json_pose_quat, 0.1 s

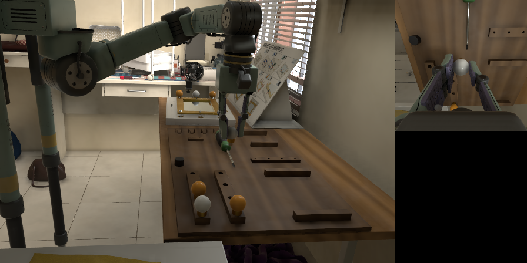R 631 -143 115, 0 -1 -100, 100 4 0, 27. Base. Camera 493 -881 366, 7 94 -33, 100 -6 5
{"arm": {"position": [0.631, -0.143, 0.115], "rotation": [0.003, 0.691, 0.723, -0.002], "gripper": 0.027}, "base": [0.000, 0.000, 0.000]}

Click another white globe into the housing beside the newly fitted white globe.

{"arm": {"position": [0.638, -0.088, 0.115], "rotation": [0.000, 0.691, 0.723, -0.001], "gripper": 0.000}}
